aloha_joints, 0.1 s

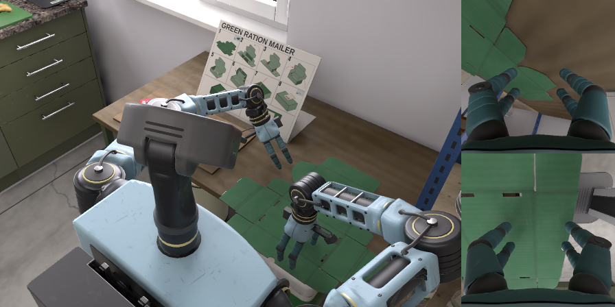R joints 100 22 -115 105 -87 67 82, 410 -42 887, 0 0 -100, -100 2 0, 80, tips 19 -48 132, 19 48 131, -19 48 131, -19 -48 131. L joints 84 28 -99 42 -52 66 53, 646 173 916, 11 -53 -84, 67 66 -33, 63, tips 19 40 131, 19 -39 131, -19 -39 131, -19 40 131. Torso joints 705. Base. Camera -209 -310 1815, 58 46 -68, 63 -77 1
[1.470, 0.481, -1.732, 0.740, -0.915, 1.150, 0.934, 0.57, 0.019, 0.040, 0.131, 0.019, -0.039, 0.131, -0.019, -0.039, 0.131, -0.019, 0.040, 0.131, 1.738, 0.381, -2.006, 1.834, -1.516, 1.176, 1.432, 0.72, 0.019, -0.048, 0.132, 0.019, 0.048, 0.131, -0.019, 0.048, 0.131, -0.019, -0.048, 0.131, 0.705, 0.000, 0.000, 0.000]

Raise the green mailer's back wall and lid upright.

[1.457, 0.474, -1.718, 0.713, -0.891, 1.158, 0.948, 0.57, 0.019, 0.040, 0.131, 0.019, -0.040, 0.131, -0.019, -0.040, 0.131, -0.019, 0.040, 0.131, 1.734, 0.382, -2.008, 1.832, -1.521, 1.171, 1.430, 0.72, 0.019, -0.048, 0.131, 0.019, 0.049, 0.131, -0.019, 0.049, 0.131, -0.019, -0.049, 0.131, 0.705, 0.000, 0.000, 0.000]
